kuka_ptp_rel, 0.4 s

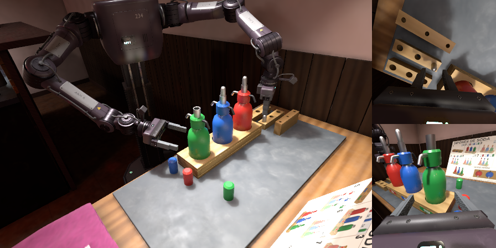R joints 69 37 -122 88 34 -3 -106, 580 0 121, 63 75 -21, 77 -64 0, 104. L joints 96 47 -124 62 -65 17 -34, 563 427 104, 0 0 -100, 62 -78 0, 42. Torso joints 783. Base. Camera 1194 -212 585, -79 31 -53, 42 91 -8

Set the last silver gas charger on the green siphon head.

L: PTP_REL {A1 -4.24, A2 -1.49, A3 0.22, A4 -2.81, A5 3.27, A6 -0.05, A7 0.05}
